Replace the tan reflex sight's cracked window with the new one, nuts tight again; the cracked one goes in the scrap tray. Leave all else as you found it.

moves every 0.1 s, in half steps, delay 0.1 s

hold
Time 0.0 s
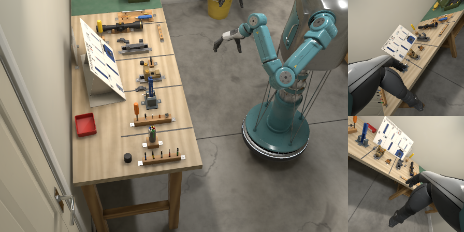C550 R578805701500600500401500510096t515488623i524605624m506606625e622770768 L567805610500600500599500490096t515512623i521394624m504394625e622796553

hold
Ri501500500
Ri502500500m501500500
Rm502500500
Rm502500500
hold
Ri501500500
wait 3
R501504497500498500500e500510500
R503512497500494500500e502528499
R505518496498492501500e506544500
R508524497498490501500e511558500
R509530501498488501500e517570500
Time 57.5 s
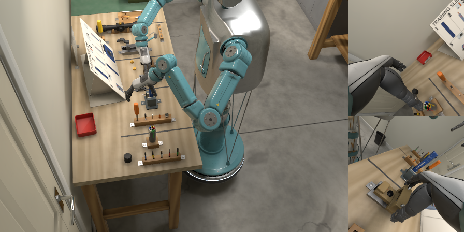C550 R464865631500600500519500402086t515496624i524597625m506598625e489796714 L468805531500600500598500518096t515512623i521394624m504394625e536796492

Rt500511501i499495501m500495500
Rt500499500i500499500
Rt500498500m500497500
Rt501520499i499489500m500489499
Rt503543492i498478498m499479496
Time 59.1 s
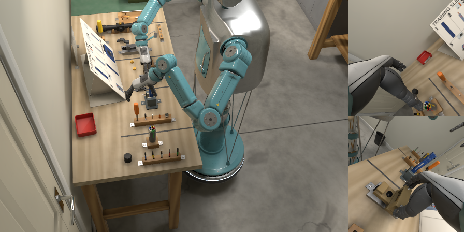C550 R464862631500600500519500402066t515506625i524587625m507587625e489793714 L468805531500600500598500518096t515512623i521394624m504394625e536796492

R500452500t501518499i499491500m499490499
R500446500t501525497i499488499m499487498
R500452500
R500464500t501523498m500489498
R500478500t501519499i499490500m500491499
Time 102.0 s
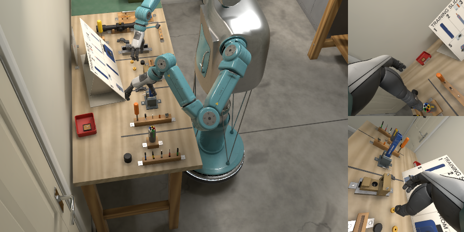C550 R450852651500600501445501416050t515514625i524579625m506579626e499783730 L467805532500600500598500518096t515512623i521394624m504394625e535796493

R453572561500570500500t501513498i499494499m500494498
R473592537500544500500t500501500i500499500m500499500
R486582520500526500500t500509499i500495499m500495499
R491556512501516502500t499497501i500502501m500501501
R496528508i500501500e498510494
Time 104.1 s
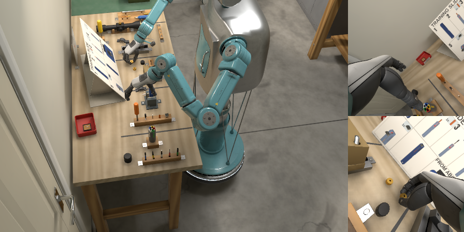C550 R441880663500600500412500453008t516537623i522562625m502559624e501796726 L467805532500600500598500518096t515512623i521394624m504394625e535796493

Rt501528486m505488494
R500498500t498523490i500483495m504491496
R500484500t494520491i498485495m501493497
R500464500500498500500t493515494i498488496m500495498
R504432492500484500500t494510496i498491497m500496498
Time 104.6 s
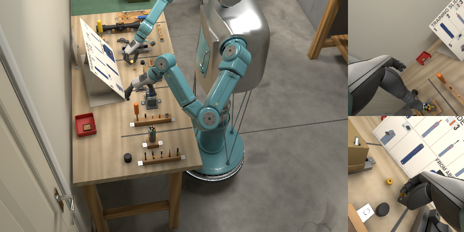C550 R441879663500600500412500453009t519537623i525562626m506560624e501796726 L467805532500600500598500518096t515512623i521394624m504394625e535796493

R510410481500466500500t497506498i498494498m500496498
R519410470500444500500
R525420462499428498500t502509497i498494498m500493497e478436503
R528432454499420498500t503516495i498491497m500490496
R530450447500414500500t503519493i498489496m500489495
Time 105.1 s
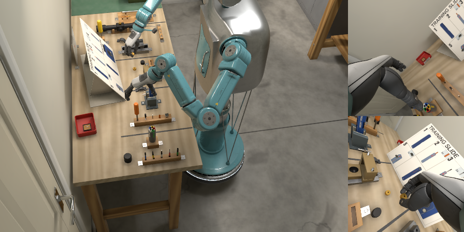C550 R445857657500600500440500420011t513535623i524561625m506562625e497780730 L467805532500600500598500518096t515512623i521394624m504394625e535796493

R538470440500408500500t503521492m500488495
R542484432499402498500t503520492m500489495
R546496425499394498500t503519493
R548500420499390498500e437520410
R551500421500390500500
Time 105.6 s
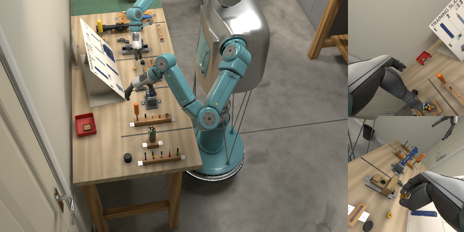C550 R456851640500600501524501403010t514535623i524560625m506562625e485783714 L467805532500600500598500518096t515512623i521394624m504394625e535796493

R545504429500398500500t503517494i498490497m500490496
R538512440500412500500t503516495i498491497m500491497
R523520464500440500500t503515495
R510528486500468500500t502514496i497492497m500492497
R502522499500488500500t502512496i498493497m500494497
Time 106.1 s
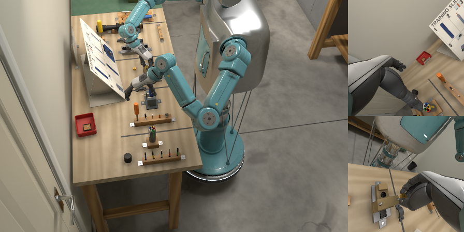C550 R465854625500600500584500445011t514535624i525560625m506561625e476788693 L467805532500600500598500518096t515512623i521394624m504394625e535796493

Rt502510497
Rt502509497i498494498m501495498
Rt501510497
Rt501512496i498493498m500494498
R499500498t501514495i498492497m500494497
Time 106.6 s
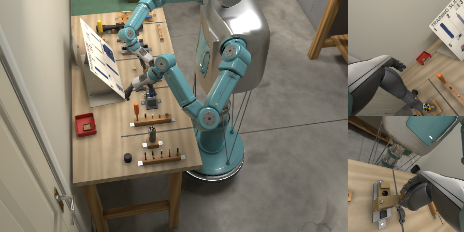C550 R465856625500600500585500448012t515534624i524561625m506561625e476789693 L467805532500600500598500518096t515512623i521394624m504394625e535796493

R501504496
R501506496t501513496
R501508497t502515495i498491497m500493497
R500508500t502517494i498490497m500491497e499496498
R500508500t502518493i498489496
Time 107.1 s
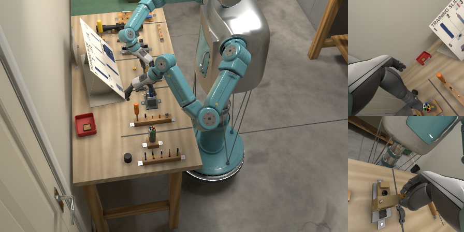C550 R465857624500600500585500447011t515535624i524560625m506561625e476789692 L467805532500600500598500518096t515512623i521394624m504394625e535796493

R500506500500504500500
R500506500500508500500t502516494i498490496m500492496
R500504500498514501500t502515495i498491497
R500502500500526500500t502515495m500493497
R500502500500544500500
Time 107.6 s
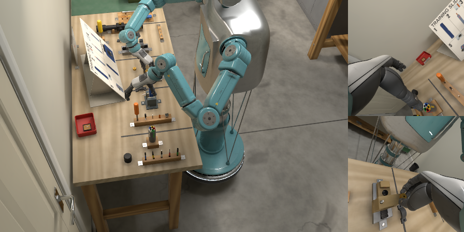C550 R465859624500600500581500441011t515534624i524560625m506560624e477789694 L467805532500600500598500518096t515512623i521394624m504394625e535796493

R500502500500564500500
R502502499500572500500e521490560
R502502499500570500500
R500502500500566500500
R500502500500564500500
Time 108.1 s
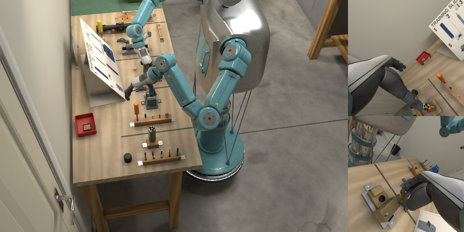C550 R465859624500600501536501407011t515534624i524560625m506560624e482787708 L467805532500600500598500518096t515512623i521394624m504394625e535796493

R500502500500564500500m500494498
R500502500500566500500
R500502500498556501500
R500502500498530501500t501514495
R500502500500510500500
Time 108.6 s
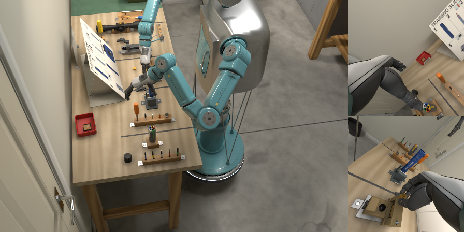C550 R466859624500600500487500401011t515534624i524560625m506560625e485786713 L467805532500600500598500518096t515512623i521394624m504394625e535796493

hold
hold
R504502486500496500500t502512497i498494498m500496498
R507502472500490500500t501504499i499498499m500498499
R510500463500488500500t500501499i500502500m500501500e481498469
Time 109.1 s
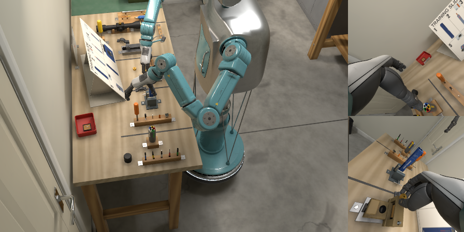C550 R466859624500600500483500401011t514533624i524558624m506560624e485787713 L467805532500600500598500518096t515512623i521394624m504394625e535796493

R510500461500488500500t501503499i501505501m500503501
R500500464498488501500t500506498i501505501m500504501
R491498469498488501500t497507499i501504501m500504501
R485498480500488500500t496501498i501506500m500506500
R483500489501488502500t495497499i500505500m500505500
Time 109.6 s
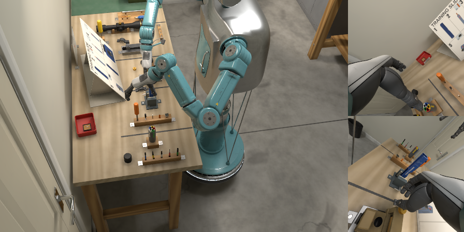C550 R467859615500600500494500400018t518530624i524563625m506563625e480786705 L467805532500600500598500518096t515512623i521394624m504394625e535796493

R485502499501488502500t497494500i499504500m500504500
R486500507500488500500t497493501
R488500515500490500500t497493502i500502501
R490500520498490501500t497491502
R498502526500488500500t498490502
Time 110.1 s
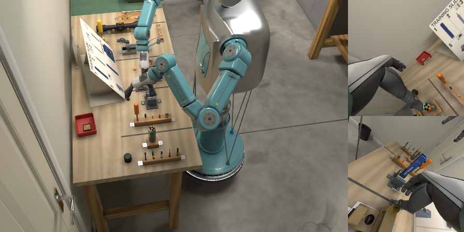C550 R464858616500600500504500400022t514531623i524568625m506568625e480786705 L467805532500600500598500518096t515512623i521394624m504394625e535796493

R507504527502488499500t500488502
R514504523502488499500t502489502
R520504514499490498500t505492501
R520502503499490498500t506497501
R518500496500490500500t505501500
